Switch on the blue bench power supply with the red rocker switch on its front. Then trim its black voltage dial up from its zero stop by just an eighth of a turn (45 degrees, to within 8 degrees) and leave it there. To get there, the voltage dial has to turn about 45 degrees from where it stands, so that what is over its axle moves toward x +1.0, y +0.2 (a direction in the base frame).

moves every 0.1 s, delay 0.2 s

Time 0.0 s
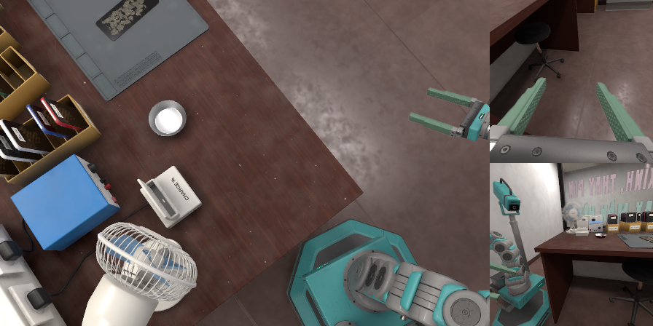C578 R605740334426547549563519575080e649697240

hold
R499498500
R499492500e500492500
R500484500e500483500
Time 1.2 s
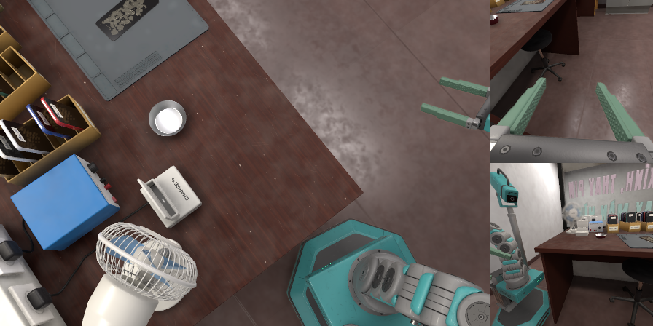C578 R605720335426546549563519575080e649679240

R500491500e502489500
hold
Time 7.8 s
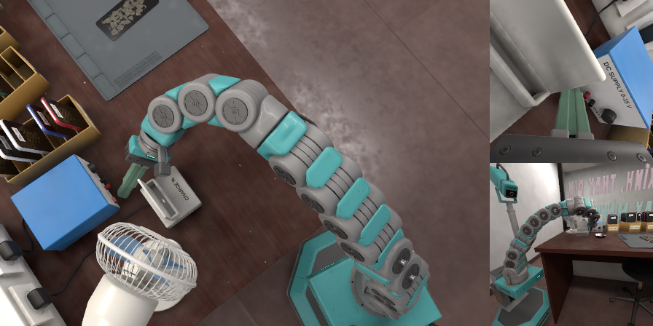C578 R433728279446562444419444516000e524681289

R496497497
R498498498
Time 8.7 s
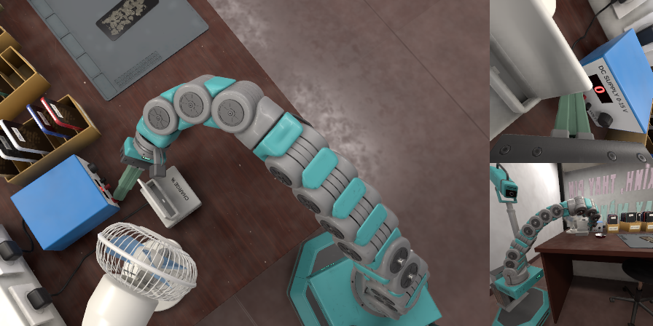C578 R432727280444561445420443519000e525681290

R495495519499516506500
R494495517500516506500
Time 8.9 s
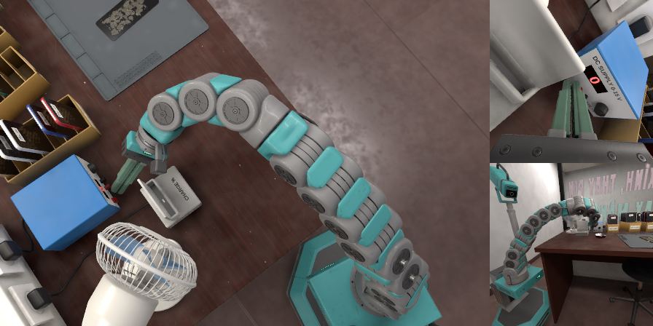C578 R431725285436559450424440527016e528680289

R494495517500516505500
R492495518500515505500
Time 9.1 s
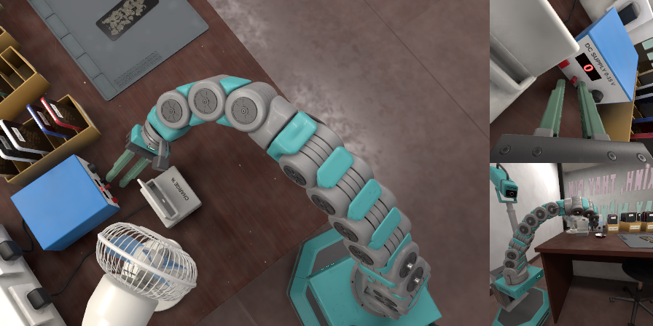C578 R429725289428555458431437536032e532678287

R491495517500513505500
R491495513500509503500
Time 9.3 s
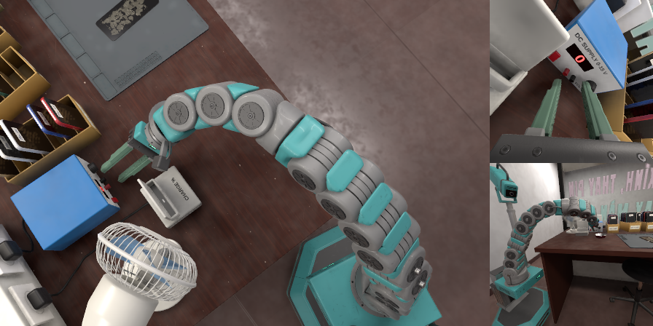C578 R428724292423553464436436542032e534677286

R493497507
R496499503500502501500
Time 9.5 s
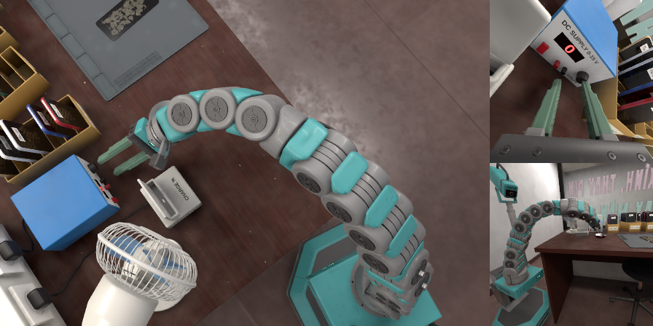C578 R426723296419551471442434547032e534677285

hold
hold
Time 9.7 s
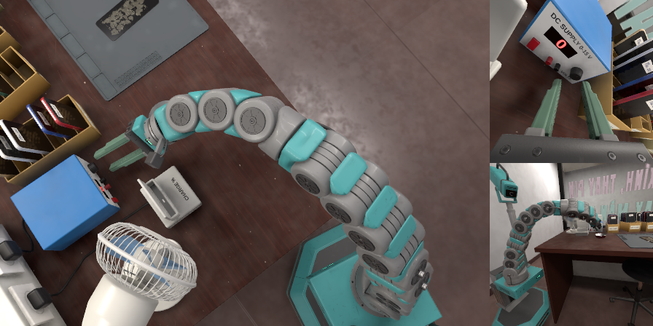C578 R424723297418550473443434549032e534677285

hold
R499499498
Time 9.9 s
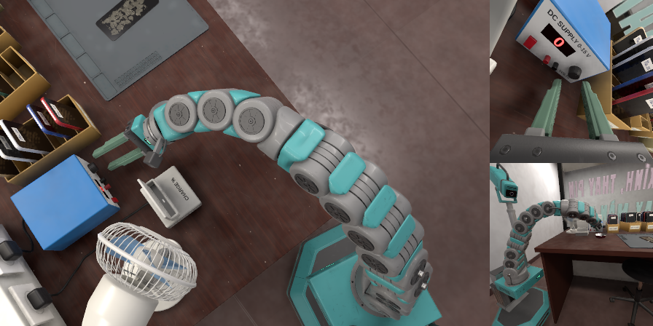C578 R424723297418550473444434549032e534677285

R497499497
R494500495
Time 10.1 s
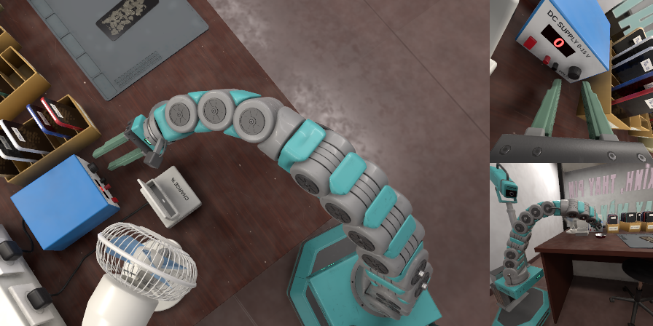C578 R424723297418550473444433549032e534677285

R491501494
R492501495
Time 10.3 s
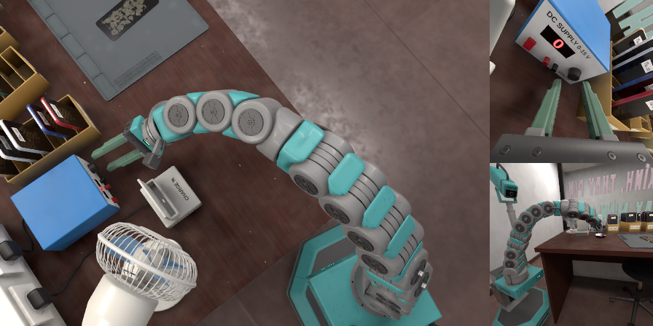C578 R422724296418550473444434549032e532678284

R495500497
hold
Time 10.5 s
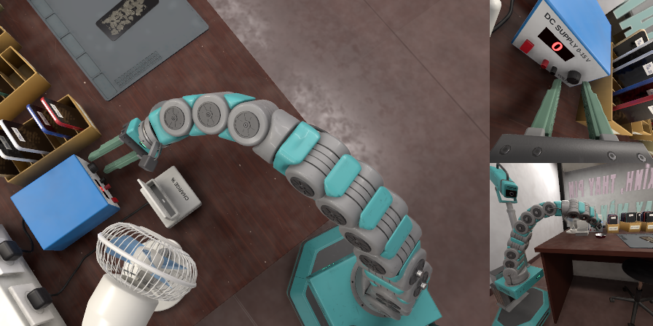C578 R420724295418550473443434549032e530678284

hold
R501499499501500500487
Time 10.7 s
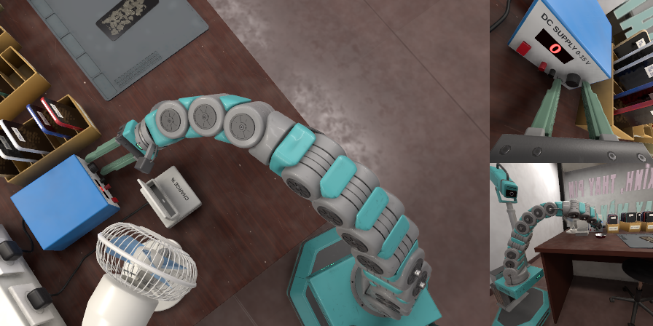C578 R419724295418550473444434549032e530679284

R501499499
R501498499500500500500
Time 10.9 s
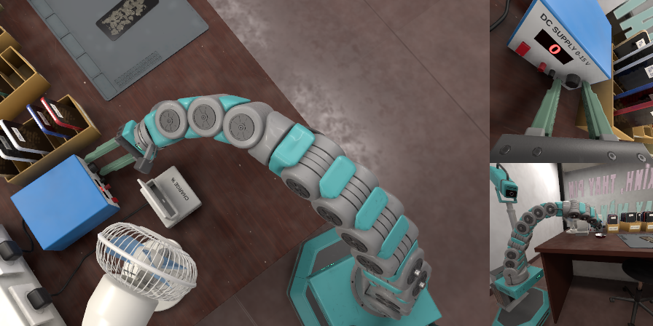C578 R419724295418550473444433549032e530678283

R501498500
hold
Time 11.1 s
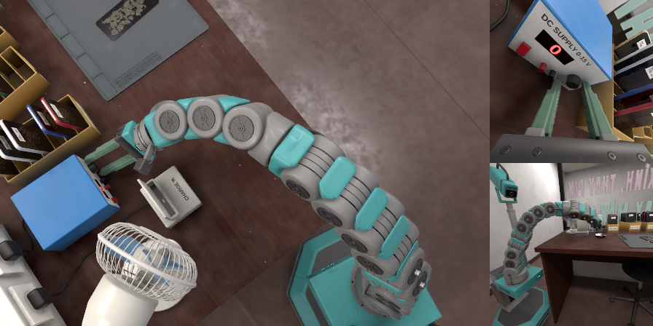C578 R419724295418550473443433549032e530678283

hold
R502500499500500499493
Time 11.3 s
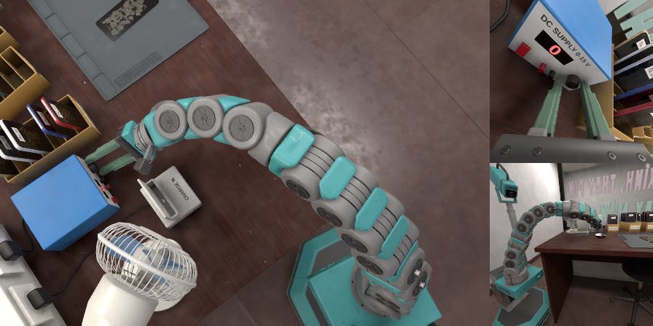C578 R419724295418550473444433549023e530678283

R502500499498501499500
R502500499495502498500
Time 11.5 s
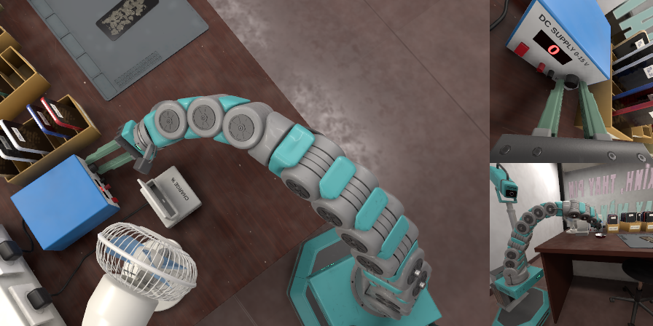C578 R419724295418550473444433549023e530678283

R502500499491503495500
R502500498488504493500
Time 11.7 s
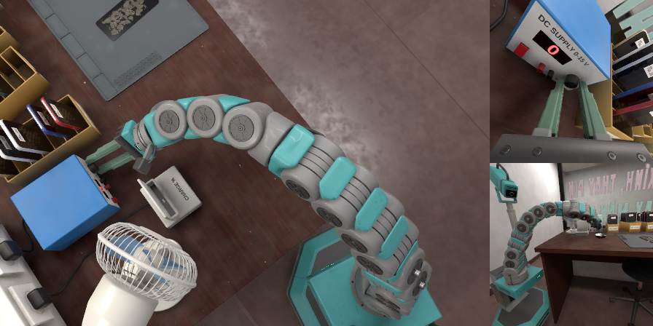C578 R419724295417550473444435551023e530678284

R501500499487506493500
R501500499486507493500
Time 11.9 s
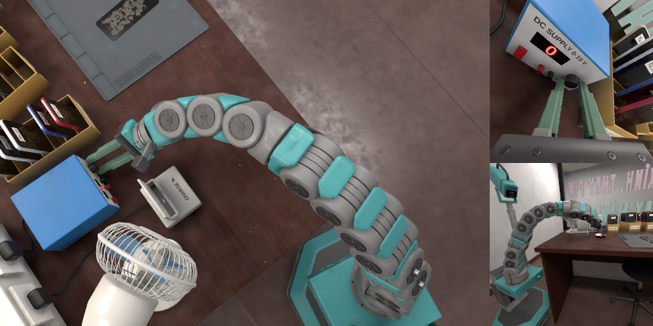C578 R419724295419551471443442557022e529679284

R500500499485507493500
R500499499485507493500
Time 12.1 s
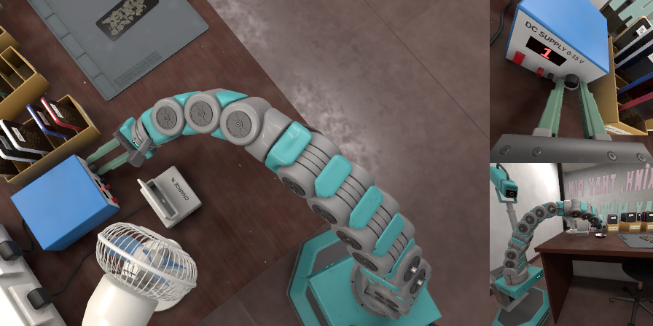C578 R420724295421553470443451565022e528679285

R500499499486507493500
R499499499486507493500
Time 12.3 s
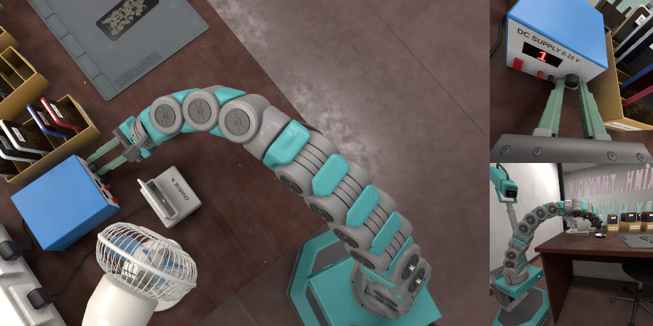C578 R420724295423554467443465575022e527680286

R499499498485508493505
R499499499486508493500
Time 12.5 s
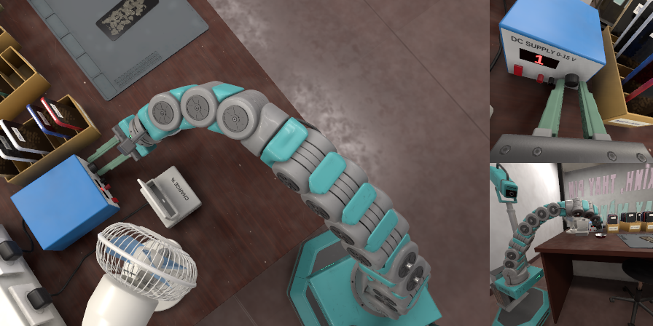C578 R420724295424555465445473579022e525681288

R498499499487508493500
R498499499487508494500
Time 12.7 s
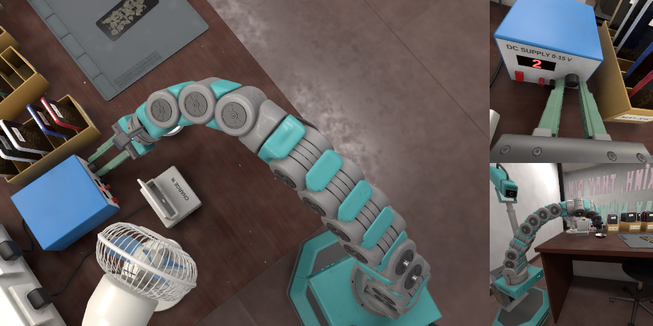C578 R420724294426556462448489585022e525682289

R499499499490506496500
R499499499494504497500
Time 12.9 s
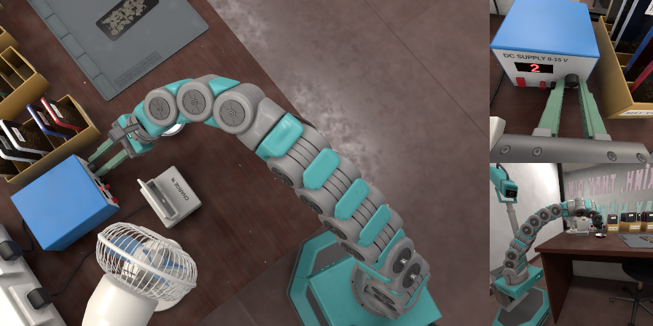C578 R420724294427556461453499588022e524683290

hold
hold
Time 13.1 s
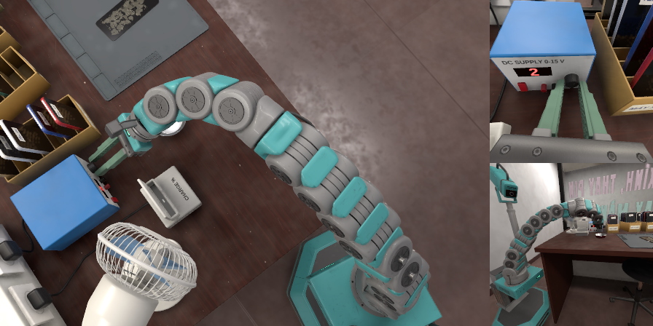C578 R420724294427556460454504589022e523683291

R501499500500500500500
hold
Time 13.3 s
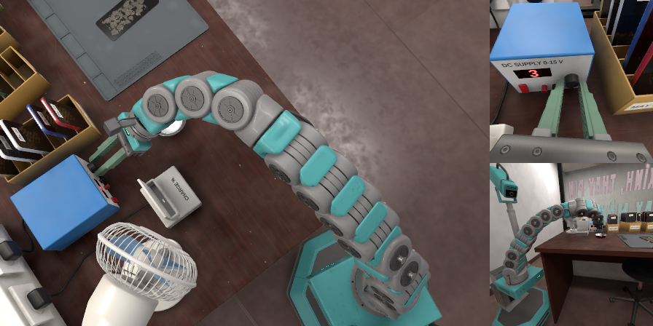C578 R420724294428556460455506589022e523683291

hold
hold
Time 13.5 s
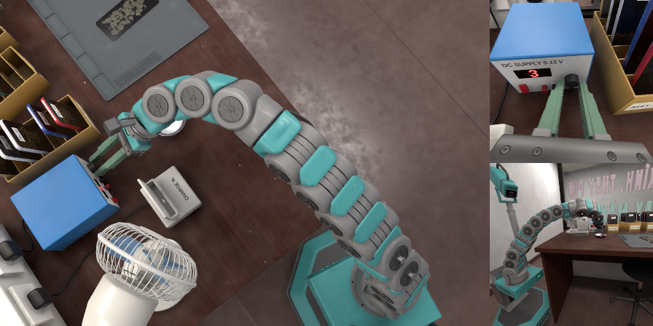C578 R420724294428556459454506589022e523683291

hold
hold
hold
hold
R501499500500500500511
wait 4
